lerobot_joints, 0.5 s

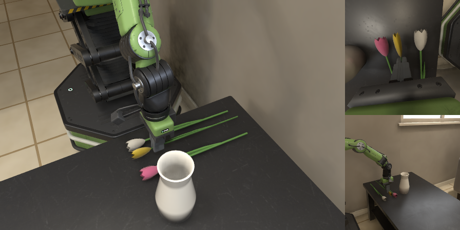R joints 2 93 -14 46 -17 39 -81, 534 -43 479, 1 -1 -100, -100 -1 -1, 1. Torso joints 49. Camera 962 -211 1079, -61 30 -73, 45 89 -1
{"j1.pos": 1.6, "j2.pos": 92.9, "j3.pos": -13.6, "j4.pos": 46.5, "j5.pos": -16.5, "j6.pos": 38.7, "j7.pos": -80.7, "grip.pos": 1, "t1.pos": 48.8}

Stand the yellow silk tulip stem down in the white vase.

{"j1.pos": -3.3, "j2.pos": 78.5, "j3.pos": -22.1, "j4.pos": 54.1, "j5.pos": -16.2, "j6.pos": 42.6, "j7.pos": -84.1, "grip.pos": 0, "t1.pos": 48.8}
